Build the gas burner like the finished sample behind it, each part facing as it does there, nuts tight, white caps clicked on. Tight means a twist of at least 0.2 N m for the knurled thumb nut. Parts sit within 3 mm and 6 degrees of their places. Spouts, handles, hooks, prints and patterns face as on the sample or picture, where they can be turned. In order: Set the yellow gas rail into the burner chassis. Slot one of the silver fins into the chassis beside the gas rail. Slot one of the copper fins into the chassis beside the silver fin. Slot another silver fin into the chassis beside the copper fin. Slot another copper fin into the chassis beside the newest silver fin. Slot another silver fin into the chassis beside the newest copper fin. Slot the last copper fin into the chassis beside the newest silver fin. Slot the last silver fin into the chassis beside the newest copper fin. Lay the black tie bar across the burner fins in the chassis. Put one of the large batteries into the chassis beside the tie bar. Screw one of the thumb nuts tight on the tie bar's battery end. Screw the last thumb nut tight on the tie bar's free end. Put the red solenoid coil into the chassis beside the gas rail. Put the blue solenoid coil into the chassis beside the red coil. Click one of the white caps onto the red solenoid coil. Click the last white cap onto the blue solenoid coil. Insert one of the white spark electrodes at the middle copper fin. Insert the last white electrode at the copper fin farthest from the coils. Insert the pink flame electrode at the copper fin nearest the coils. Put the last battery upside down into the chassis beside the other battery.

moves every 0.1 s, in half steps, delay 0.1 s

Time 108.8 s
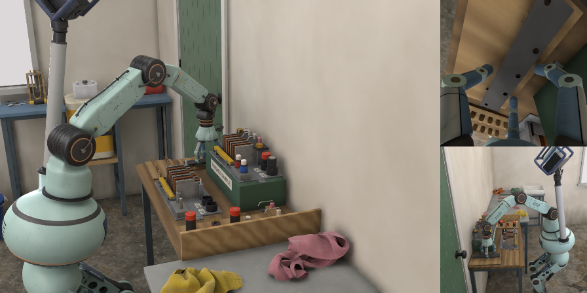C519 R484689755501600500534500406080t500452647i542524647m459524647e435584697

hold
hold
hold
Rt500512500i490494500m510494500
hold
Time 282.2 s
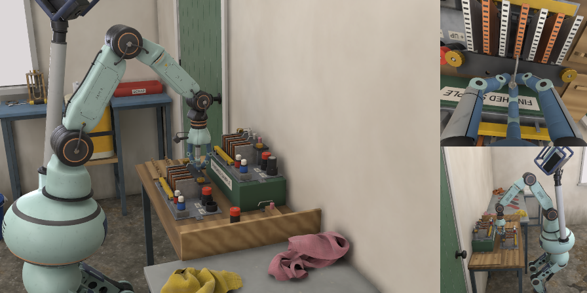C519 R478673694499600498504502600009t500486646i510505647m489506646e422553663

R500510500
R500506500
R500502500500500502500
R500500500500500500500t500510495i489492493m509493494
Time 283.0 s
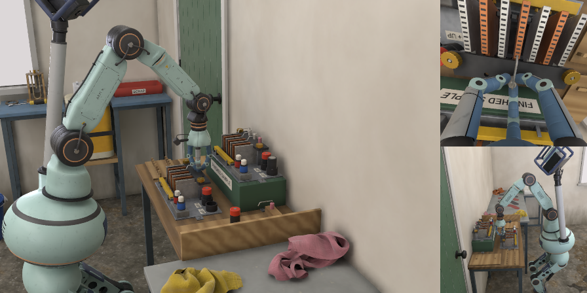C519 R478674694499600499504501600009t500486646i510505647m489506646e423554663

hold
R500500500500500502500t500506497i494496496m505496497
Rt500501500i499500500m501500500
Rt500498500i502501500m498501500
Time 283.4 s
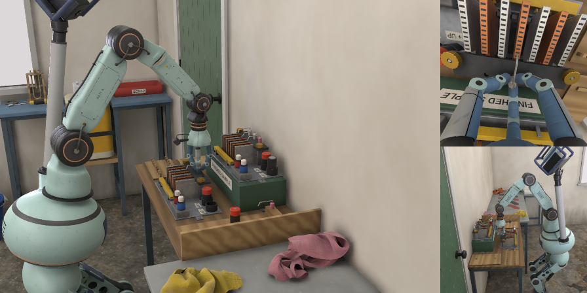C519 R478674694498600499504501600009t500486646i510505647m489506646e423554663

Rt500496500i503502500m497502500
Rt500493500i508505500m494503500
Rt500494500i508505500m494503500
Rt500498500i505503500m496502500
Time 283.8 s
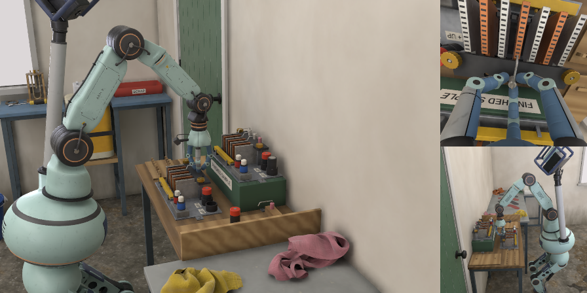C519 R478674694498600499504501600017t500481647i513507647m486508646e423554663

hold
R500496500
R500490500m500501500
R500482500
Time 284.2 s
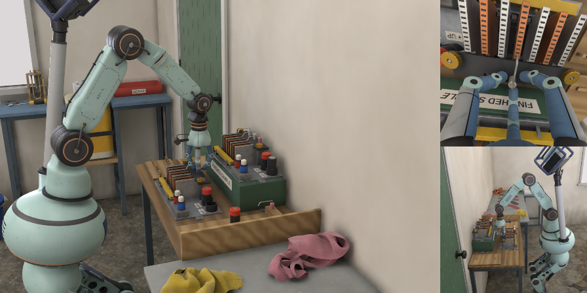C519 R478674694498600499504501600026t500479647i518510647m482510646e423554663

R500474500
R500470500
R500474500
R500480500
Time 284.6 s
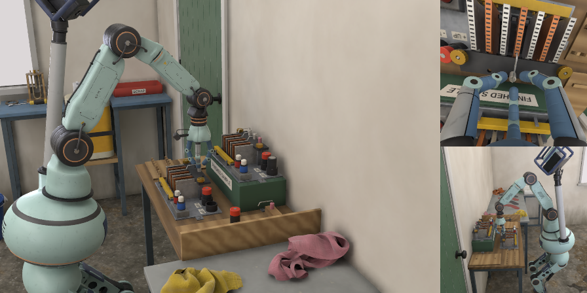C519 R478669694498600499504501600026t500479647i518510647m482511646e421552662

R500488500
hold
R500498500
hold
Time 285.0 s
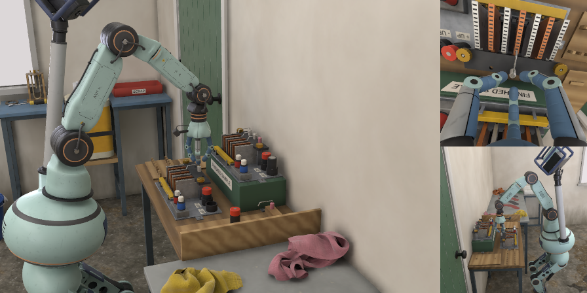C519 R478666694498600499504501600026t500479647i518510647m482511646e419551661

hold
hold
R503480495t500495500i504503500m495502500
R508458490500502500500
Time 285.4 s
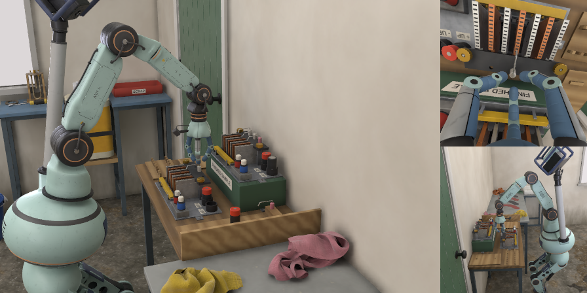C519 R478665694498600499504501600026t500479647i518510647m482511646e419551661

R524442472498506498500
R542438451496508499500
R562448428495512497500
R574460411495514497500
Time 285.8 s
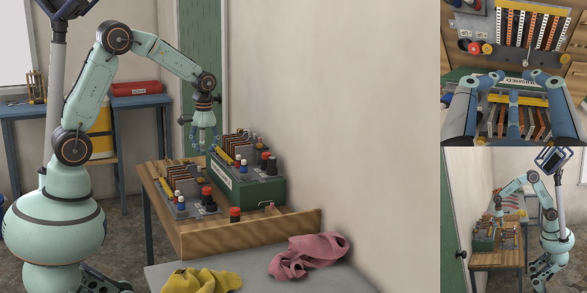C519 R485653686499600497509503600035t500474647i522513647m477513646e416549657

R580474402493516497500
R583486399493518495500
R585494398493518495500
R583500399493516495500
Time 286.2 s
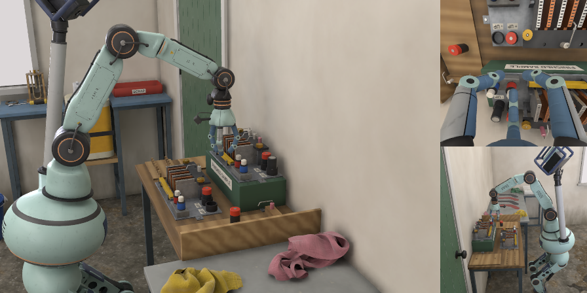C519 R503647664500600493521506597036t500474647i522513647m477513646e423551653

R583504399492516494500
R585508398492516494500
R585514396494518493500
R585520398494518493500
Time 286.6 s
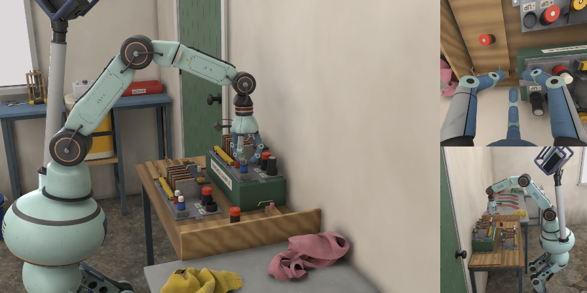C519 R522648642502599489534510594036t500474647i522513647m477513646e436559648

R583528399494516493500
R579538406494516493500
R574550413494514493500
R565562424495512495500
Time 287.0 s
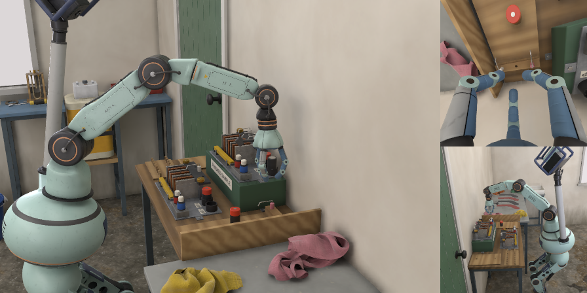C519 R539655620504599485546511588036t500474647i522513647m477513646e450574639

R550574441495510495500
R536578461497506495500
R520570479497504497500
R508556492
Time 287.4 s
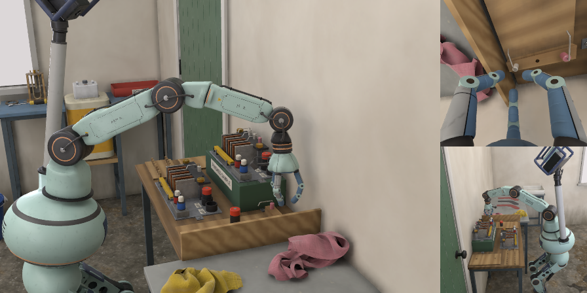C519 R549670608506598482552512585036t500474647i522513647m477513646e461591633

R504534499
R502516500
R500506500
hold
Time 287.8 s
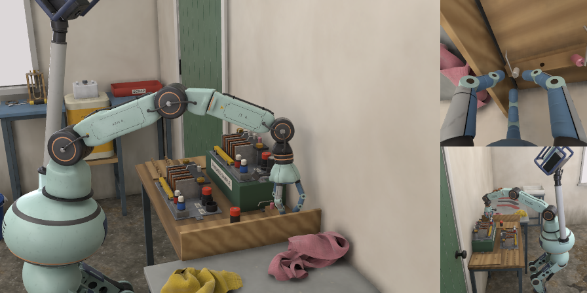C519 R550676607506598482552513584036t500474647i522513647m477513646e463595632

hold
R500512500500496498500t500505500i495497500m504498500
R498524500500492498500
R498526500502494500500t500505500i495497500m504498500
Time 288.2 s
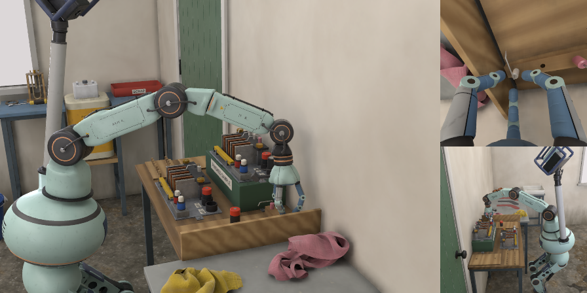C519 R550678607507598481550512585031t500477647i520512647m479512646e463595632

R498524500502496500500t500505500i495497500m504498500
R500520500t500505500i495497500m504498500
R500512500t500505500i495497500m504498500
R500506500t500505500i495497499m504498500
